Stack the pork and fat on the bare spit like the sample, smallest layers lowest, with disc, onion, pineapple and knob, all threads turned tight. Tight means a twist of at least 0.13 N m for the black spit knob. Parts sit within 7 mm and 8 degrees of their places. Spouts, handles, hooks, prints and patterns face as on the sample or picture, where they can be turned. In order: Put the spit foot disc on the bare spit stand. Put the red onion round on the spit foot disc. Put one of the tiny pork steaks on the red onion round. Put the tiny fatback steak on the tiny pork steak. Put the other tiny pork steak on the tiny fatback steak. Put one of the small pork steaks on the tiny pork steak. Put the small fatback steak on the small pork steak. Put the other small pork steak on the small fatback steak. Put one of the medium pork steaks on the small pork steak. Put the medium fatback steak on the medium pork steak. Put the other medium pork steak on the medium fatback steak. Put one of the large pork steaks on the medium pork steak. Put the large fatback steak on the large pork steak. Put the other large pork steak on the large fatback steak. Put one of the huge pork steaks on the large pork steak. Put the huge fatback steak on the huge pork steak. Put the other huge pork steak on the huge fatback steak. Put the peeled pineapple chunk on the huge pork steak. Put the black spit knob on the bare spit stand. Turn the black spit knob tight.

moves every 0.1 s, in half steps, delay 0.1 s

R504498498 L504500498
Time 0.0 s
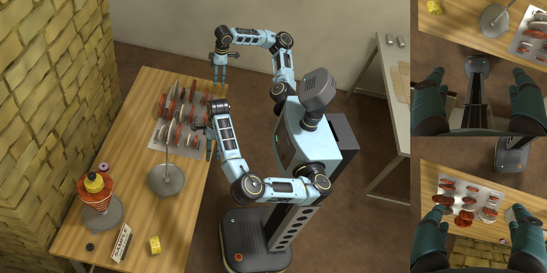C551 R544773564500600500510500401112t519434631i519566631m481566631r481434631e616736583 L536773455500600500490500599111t519566631i519434631m481434631r481566631e561737385

B503498497
B510494489
L500498500 B520488478
B530482467
B539476458
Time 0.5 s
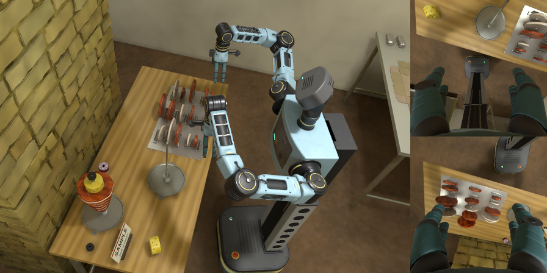C551 R545772570500600500506500400112t519434631i519566631m481566631r481434631e616736585 L531773461500600500494500600111t519566631i519434631m481434631r481566631e555737390

B546472451
B550468446
B552467443
R506498499 B552466443
B550468445
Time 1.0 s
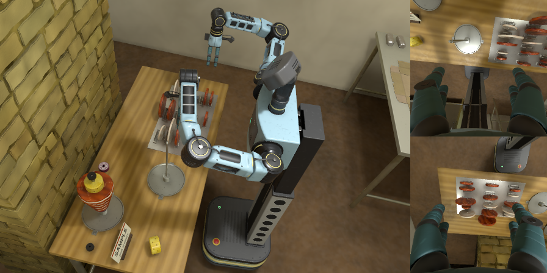C551 R539773601500600500487500401112t519434631i519566631m481566631r481434631e614736601 L506773497500600500513500599111t519566631i519434631m481434631r481566631e520737420

L506498495 B546470449
B541474455
B533479463
B524485473
B514492484
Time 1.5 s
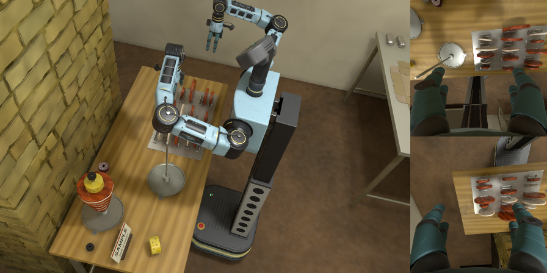C551 R542773629500600499471500404112t519434631i519566631m481566631r481434631e616736616 L492773531500600499529500596111t519566631i519434631m481434631r481566631e491737454

hold
hold
hold
hold
hold
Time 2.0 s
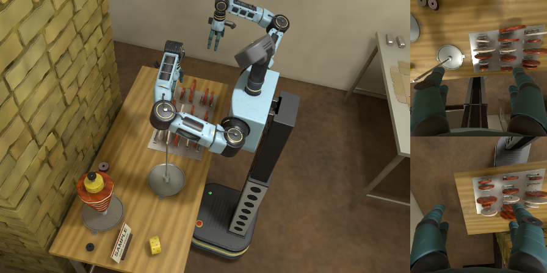C551 R544772629500600500469500405112t519434631i519566631m481566631r481434631e617736618 L492773533500600500531500595111t519566631i519434631m481434631r481566631e487737459

hold
hold
hold
hold
hold
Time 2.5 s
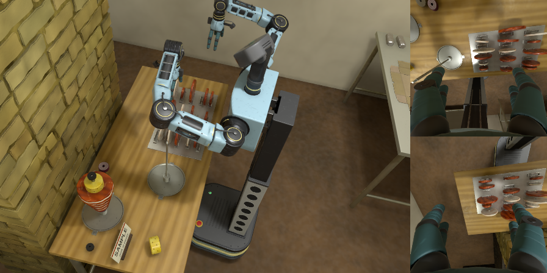C551 R543773631500600500469500405112t519434631i519566631m481566631r481434631e616736618 L491773534500600500531500595111t519566631i519434631m481434631r481566631e487737460

hold
hold
R501502498 L501502498
R502510497e499512502 L502510497e500512500
R503524495e499528502 L502524494e502528501
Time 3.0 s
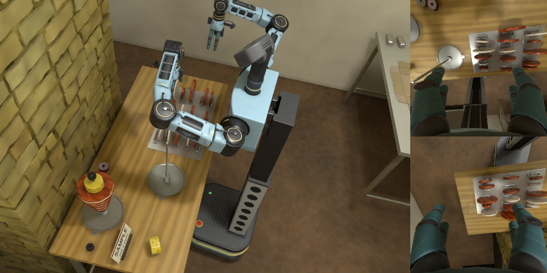C551 R543774631500600500469500405112t519434631i519566631m481566631r481434631e616737618 L491774534500600500531500595111t519566631i519434631m481434631r481566631e487738460

R503540495e497546500 L502542494e500544503
R502556497e499556502 L502558497e500556503
R501566498e500554500 L501566498e499560502
R501562498e500552500 L501562498e499558502
R502554497e500552500 L502554497e499554502
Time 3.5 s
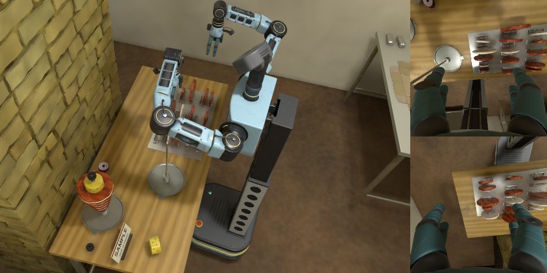C551 R543784631500600500469500405112t519434631i519566631m481566631r481434631e617745618 L491784534500600500531500595111t519566631i519434631m481434631r481566631e487746460

R502546497e499552502 L501548496e500550503
R502546497e496552502 L501546496e500548503
R502546497e496552502 L501548496e500548503
R501548496e497552500 L502548497e500550503
R501548496e496554502 L502550497e500552503
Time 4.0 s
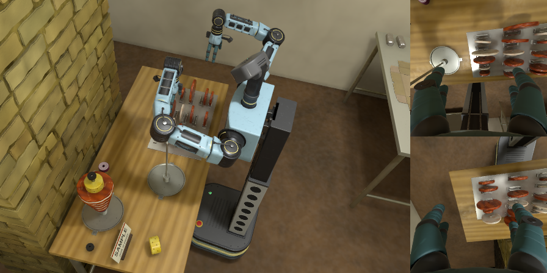C551 R543795630500600500469500405112t519434631i519566631m481566631r481434631e617755618 L491795534500600500531500595111t519566631i519434631m481434631r481566631e486757459

R502542497e496554502 L502542497e502548504
R502528497e495546504 L502528497e502538504
hold
hold
hold
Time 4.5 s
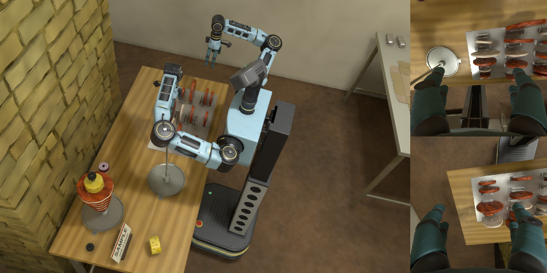C551 R543802630500600500469500405112t519434631i519566631m481566631r481434631e616765618 L491802534500600500531500595111t519566631i519434631m481434631r481566631e487767460

hold
hold
R514506490500494500500 L486504488498496503500t500489500i500511500m500511500r500489500e501488491
R527512482500486500500t500506500i500494500m500494500r500506500 L469508478497494508500t500488500i500512500m500512500r500488500e503478482
R543518474500480500500t500512500i500488500m500488500r500512500 L449512461494488513500t500489500i500511500m500511500r500489500e501478471
R549522469500474500500t500511500i500489500m500489500r500511500 L434516451492486519500t500489500i500511500m500511500r500489500
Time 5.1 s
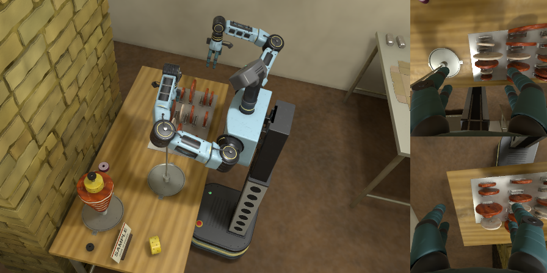C551 R547804628500600500476500403103t519441632i519560632m481560632r481440632e621763615 L487803531497600498528503596093t519554631i519445631m481445631r481555631e487764457

R554526465500472500500t500511500i500489500m500489500r500511500 L421522442491482523500t500489500i500511500m500511500r500489500
R553528467500472500500t500511500i500489500m500489500r500511500 L412528438490480527500t500498500i500504500m500504500r500496500
R551524470500476500500t500511500i500489500m500489500r500511500 L403536433489476529500t500486499i500524499m500524499r500476499
R542520476500480500500t500511500i500490500m500490500r500510500 L398542430490474532500t500497500i500504500m500504500r500496500
R527512482498486499500t500511500i500490500m500490500r500510500 L396550429489474536500t500496500i500505500m500505500r500495500
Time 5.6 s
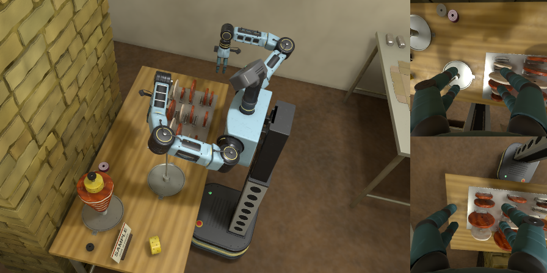C551 R556809623500600500493500400073t519456631i519545632m481545632r481455632e630760607 L469809519481598490513513598063t519541631i519462632m481462632r481538632e486764450

Rt500505500i500489500m500489500r500511500 L397554427489474539500t500504500i500494499m500494499r500506499
R505500496t500505499i500496499m500496499r500504499 L399560431491474540500
Ri500496499m500496499r500504499 L401564432493474541500
Rt500504499i500494499m500494499r500506499 L403570433494474543500i500498500m500498500r500502500
Rt500511498i500482497m500482497r500518497 L405574433494474543500
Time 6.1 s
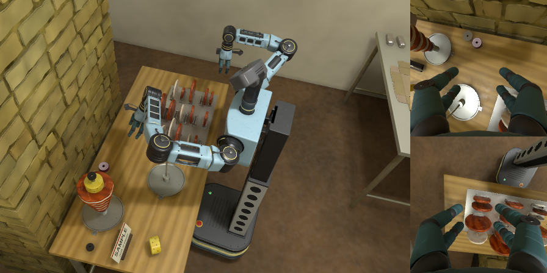C551 R559811621500600499498499400051t519467631i519534631m481534631r481466631e633760604 L444823503456587476486520597069t519543631i519458631m481458631r481542631e485769442

Rt500504500i500495500m500495500r500505500 L407580437497476542500
Rt500497501i500503501m500503501r500497501 L409584438499478543500
Rr500492501 L412588440499480543500
L414592442500482544500
Ri500503500 L416596443501484540500
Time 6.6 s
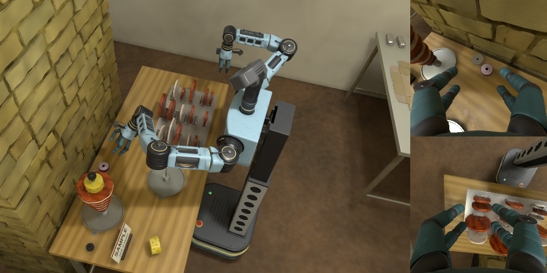C551 R559810621500600499498499400047t519468631i519531631m481531631r481469631e633760604 L426839491439572466466515593070t519543631i519457631m481457631r481543631e484776440

L419596445502486538500
Ri500501500m500501500 L425594447503488534500
L431590451502490531500
L441578458501492526500
L454564468502496521500
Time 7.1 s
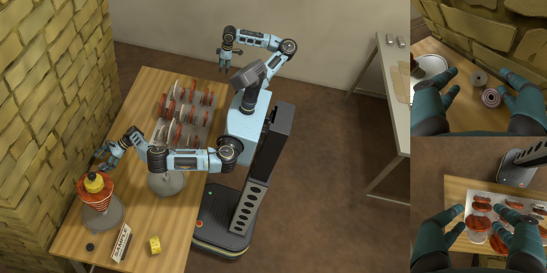C551 R559810621500600499498499400050t519467631i519533631m481533631r481467631e633760604 L407860479426554459453503588070t519543631i519457631m481457631r481543631e484792446

L473540479502498514500
hold
hold
hold
L501500498
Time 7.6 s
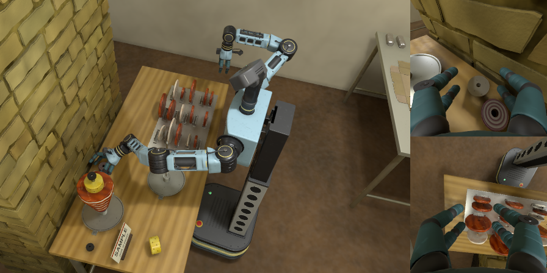C551 R559810621500600499498499400050t519467631i519533631m481533631r481467631e633760604 L403865476424550459452500588070t519543631i519457631m481457631r481543631e485796447

hold
hold
R502498497
R503496495
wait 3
L498504496
L495510494
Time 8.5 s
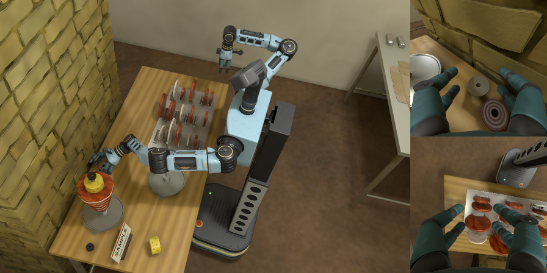C551 R559810621500600499498499400050t519467631i519533631m481533631r481467631e634760604 L403865476424550459452500588070t519543631i519457631m481457631r481543631e485797448

L490522490
L484530488
L480538486
L480540486
L486532488
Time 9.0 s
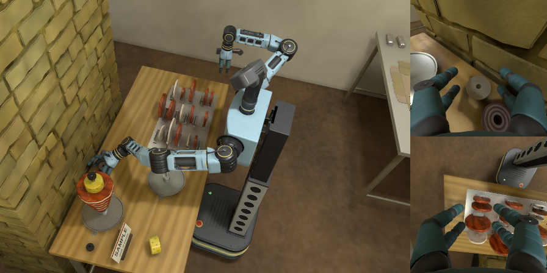C551 R559810621500600499498499400050t519467631i519533631m481533631r481467631e634760604 L400870475424550458452500588070t519543631i519457631m481457631r481543631e486800450

L491522491
L496510495
hold
hold
Lt500494500i500506500m500506500r500494500
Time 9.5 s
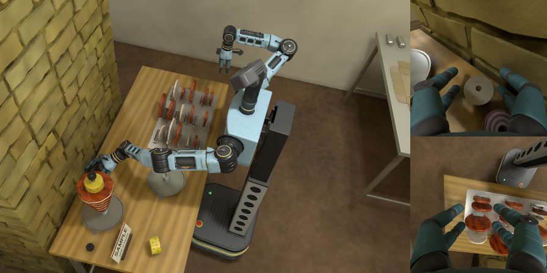C551 R559810621500600499498499400050t519467631i519533631m481533631r481467631e634760604 L398875473424550459452500588070t519543631i519457631m481457631r481543631e487805453

Lt500488500i500512500m500512500r500488500
Lt500488500i500512500m500512500r500488500
Lt500499500i500502500m500502500r500498500
Lt500496499i500507499m500507499r500493499
Lt500493499i500512498m500513498r500487498
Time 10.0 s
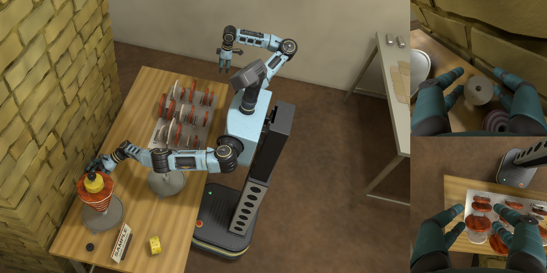C551 R559810621500600499498499400050t519467631i519533631m481533631r481467631e634760604 L398875473424550459452500588050t519533631i519467631m481466631r481534631e487805453

Lt500490498i500515497m500516497r500484497
hold
Li500505499r500485497
L501494498t500504501i500492502m500504500r500495500
L501486498t500505502m500505500r500494500
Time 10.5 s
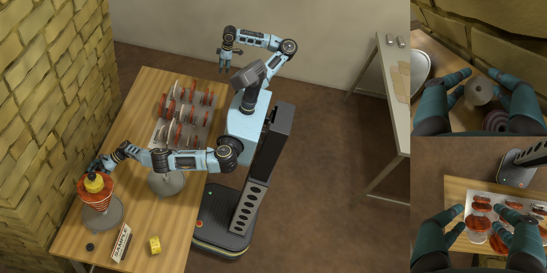C551 R559810621500600499498499400050t519467631i519533631m481533631r481467631e634760604 L398875473424550459452500588027t519524629i519481629m481468631r481533631e487805453

L501470498m500506500r500493500
L502456497m500507500r500492500
L502440497m500508499r500491499
L502434497m500509499r500490499
L501436498m500510499r500490498
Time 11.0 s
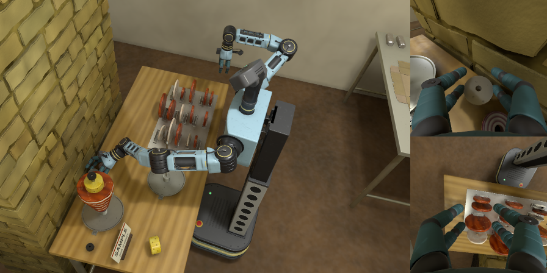C551 R559810621500600499498499400050t519467631i519533631m481533631r481467631e634760604 L398865473424550459452500588040t519529631i519472631m481467632r481533632e485798448

L501446498m500511499r500489498
L501464498r500488498
Lm500512498
Lm500513498r500487497
Lm500514497r500486497
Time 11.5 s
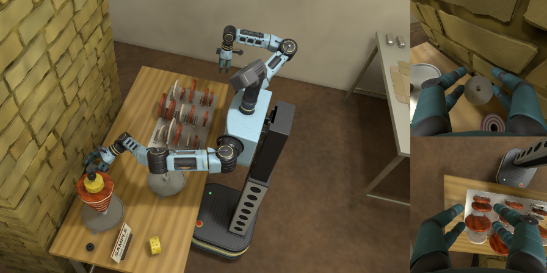C551 R559810621500600499498499400050t519467631i519533631m481533631r481467631e634760604 L398858473424550459452500588040t519529631i519472631m481467632r481532632e484794445

hold
Lm500515497r500485497
Lm500516497
L502498497m500516496r500484496
L503496495m500517496r500483496
Lr500482496
Lm500518496r500481495
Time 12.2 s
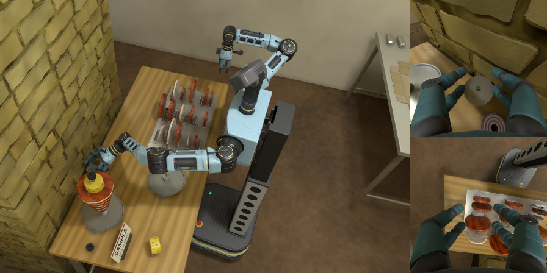C551 R559810621500600499498499400050t519467631i519533631m481533631r481467631e634760604 L398858473424550459452500588040t519529631i519472631m481468631r481532632e484793445

hold
Lr500480495
Lm500519495
L504486498500504497500m500520495r500479494
L509464494501510496500r500478494e496462470
L516436487501518491500m500521495e499442436
L526412481501526488500m500521494r500477494e505426410
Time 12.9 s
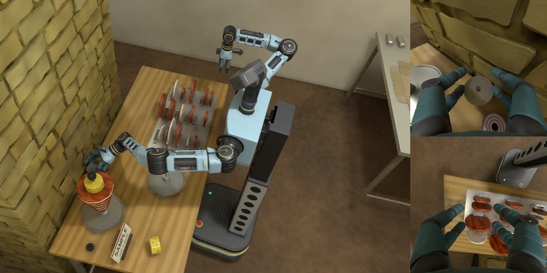C551 R559810621500600499498499400050t519467631i519533631m481533631r481467631e634760604 L399856473423550460454500589040t519529631i519472631m481468631r481532631e484791443

L533392477500534486500m500522494e518418395
R502498497502500501500 L542378478500538486500r500476493e532418385
L552374478502542487500m500523494r500475493e548430377
L559372478502544487500e561444376
L568376477502546487500m500524494r500474493e570456383
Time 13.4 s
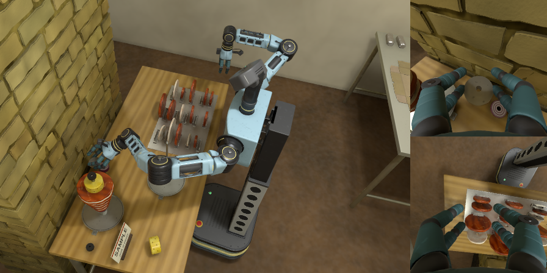C551 R559810621500600500498500400050t519467631i519533631m481533631r481467631e634760604 L407832469421559482480503598040t519529631i519472631m481469631r481532631e491772415

L575380477501548488500m500524493e579472389
L581388479503548490500m500525493r500473492e582490399
L585400480503548492500r500472492e585502408
L587412481503548492500m500526493e582518419
L588424484503548495500m500526492r500471491
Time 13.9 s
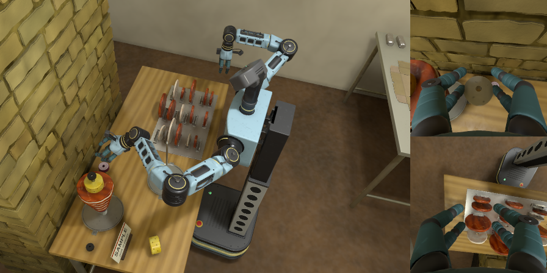C551 R559810621500600500498500400050t519467631i519533631m481533631r481467631e634760604 L422810466424565508512502599040t519529631i519472631m481469631r481532631e505769397

L585436487502548497500m500527492
R501500498 L581448486504548498500r500470491
L574458489504550501500m500528492
L567468489506548502500m500528491r500469490
L557476492506544502500m500529491
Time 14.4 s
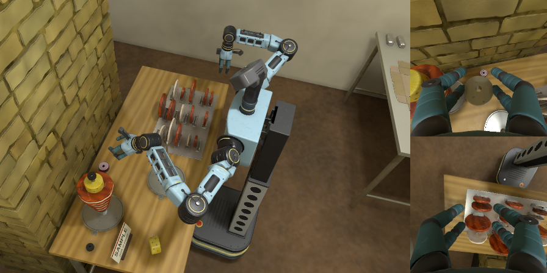C551 R559810621500600500498500400050t519467631i519533631m481533631r481467631e634760604 L440797463433566535546499589040t519529631i519472631m481469631r481532631e521777384

L547482492506538502500r500468490
L533488494504528501500m500530490r500468489
L520492497503516502500r500467489
L508496499m500531490
hold
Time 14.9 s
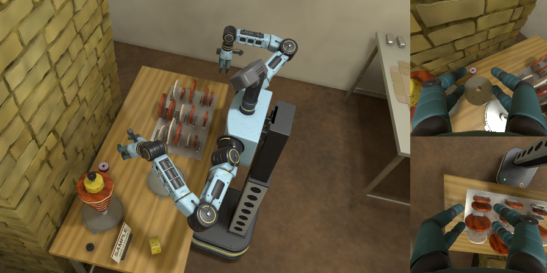C551 R559810621500600500498500400050t519467631i519533631m481533631r481467631e634760604 L449793463443563553567497574040t519529631i519472631m481469631r481531631e529784381

Lm500532489r500466488
hold
Lm500533489r500465488
Lr500465487 B499499500
Lm500534488r500464487 B498497500
L503498500 B498495500
Lm500535488 B497494500
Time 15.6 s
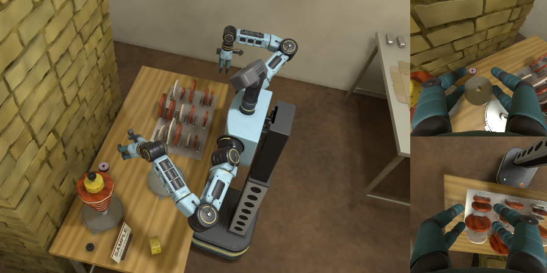C551 R559810621500600500498500400050t519467631i519533631m481533631r481467631e634760605 L449794463444563554567497574040t519529631i519472631m481469631r481531631e530784381

Lm500535487r500463486 B496493501
B496492501
Lm500536487r500462486 B496491501
Lr500462485 B495491500
Lm500537486 B495491500
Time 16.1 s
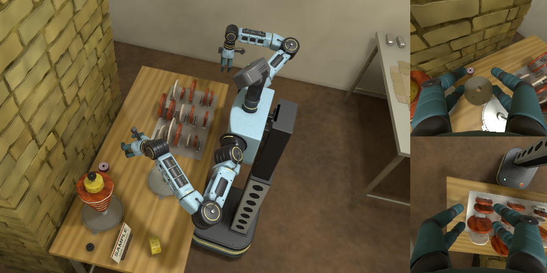C551 R562810624500600500498500400050t519467631i519533631m481533631r481467631e637760608 L452793466443563554567497574040t519529631i519472631m481469631r481531631e533784384

Lr500461485 B495491500
Lm500538486 B495491501
Lm500538485r500461484 B495491501
Lr500460484 B496492501
Lm500539485 B497493500
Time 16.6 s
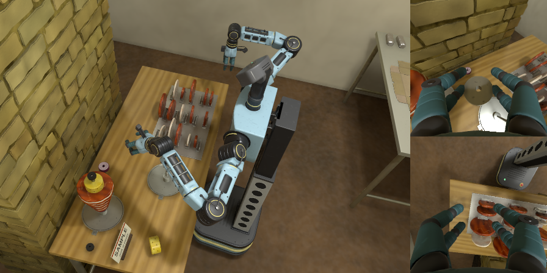C551 R566810628500600500498500400050t519467631i519533631m481533631r481467631e640760612 L456793469443563553567497574040t519529631i519472631m481469631r481531631e537784387

Lm500539484 B497495500
Lm500540484r500459483 B498496500
hold
B499498500
Lm500541483
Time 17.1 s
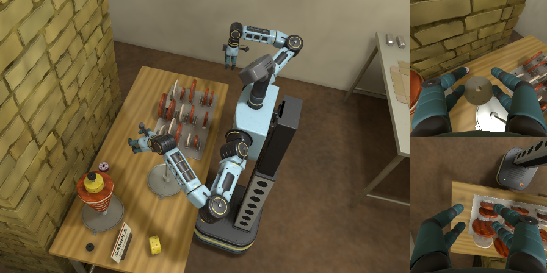C551 R568810630500600500498500400050t519467631i519533631m481533631r481467631e642760614 L459793471443563553567497574040t519529631i519472631m481469631r481531631e539784389

B499498500
B499497500
B498495501
B497494501
B496493500
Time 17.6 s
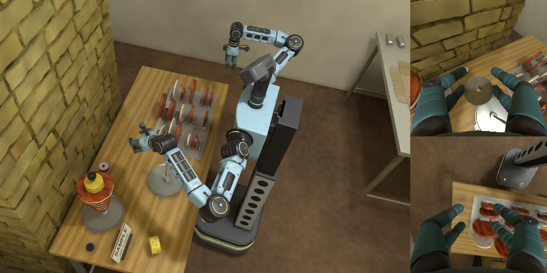C551 R569810631500600500498500400050t519467631i519533631m481533631r481467631e644760615 L460794472443563553567497574040t519529631i519472631m481469631r481531631e541784391

B495492500
B495491501
B495491501
B495491500
B495491500
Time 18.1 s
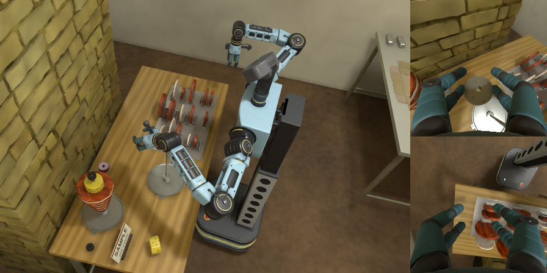C551 R572810635500600500498500400050t519467631i519533631m481533631r481467631e647760619 L464793476443563553567497574040t519529631i519472631m481469631r481531631e545784394

B496491501
B496491501
B496492500
B496493500
B497495500
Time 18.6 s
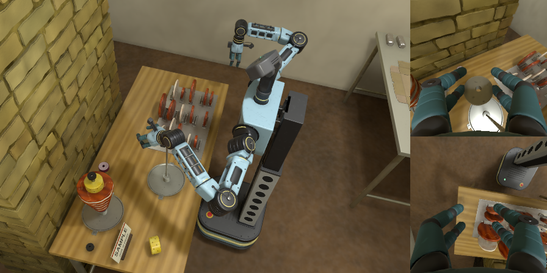C551 R575810638500600500498500400050t519467631i519533631m481533631r481467631e650760622 L467793479443563553567497575040t519529631i519472631m481469631r481531631e548784397

B498496501
B499497500
hold
hold
hold
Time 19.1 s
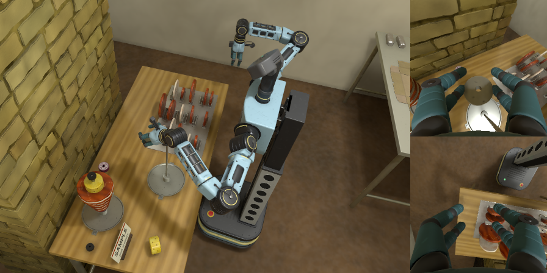C551 R577810640500600500498500400050t519467631i519533631m481533631r481467631e652760624 L468793480443563553567497575040t519529631i519472631m481469631r481531631e550784399

hold
L493494510507498497500
L482488522515496493500
L467482536525496489500
L459478544534494487500
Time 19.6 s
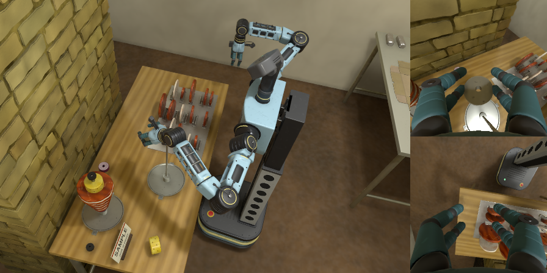C551 R577810639500600500498500400050t519467631i519533631m481533631r481467631e652760624 L466792483444561556565492575040t519529631i519472631m481469631r481531631e547782400

L450472553539494486500
L446468559545492485500
L442464564550492484500
L440462568553492484500
L441460569558492484500
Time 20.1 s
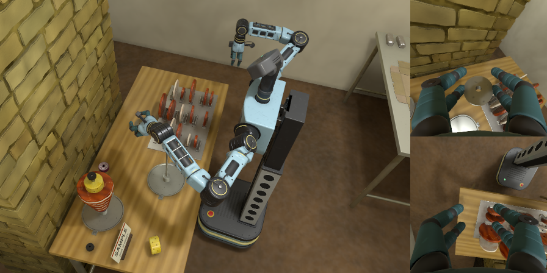C551 R577810639500600500498500400050t519467631i519533631m481533631r481467631e652760624 L456787494447550569560465572040t519529631i519472631m481469631r481531631e539776404

L443458567559492486500
L446460562561492487500
L450460557560492488500
L456462552557492489500
L463464545555494492500
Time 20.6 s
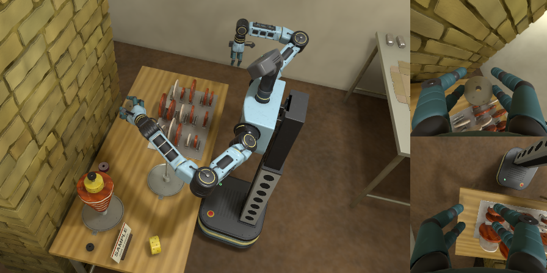C551 R577810639500600500498500400050t519467631i519533631m481533631r481467631e652760623 L443778509448524582551431552040t519529631i519472631m481469631r481531631e528773412

L476466534551494494500
L485470524547494499500
L497472510542496503500
L508478499537496507500
L523482485530496514500
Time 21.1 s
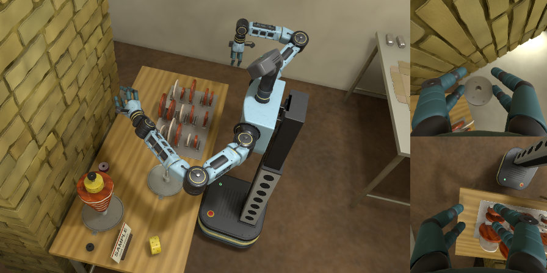C551 R577810640500600500498500400050t519467631i519533631m481533631r481467631e652760623 L438770517445493583547415523040t519529631i519472631m481469631r481531631e522786417

L533488474522496518500
L547492462514498525500
L555496453506500529500
L564502445497504535500
L571508438488508538500e567554471
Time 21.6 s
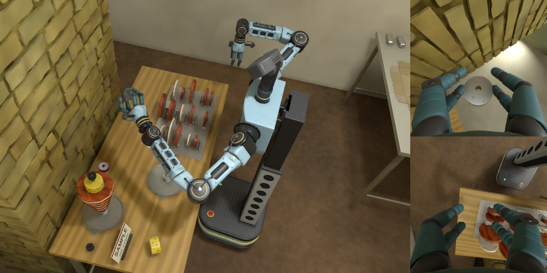C551 R577810640500600500498500400050t519467631i519533631m481533631r481467631e652760623 L445768511446476581557419514040t519529631i519472631m481469631r481531631e527801414

L578514435478512541500
L583516434468518541500
L586520434457522543500
L585522435448526542500
L586524438439528540500
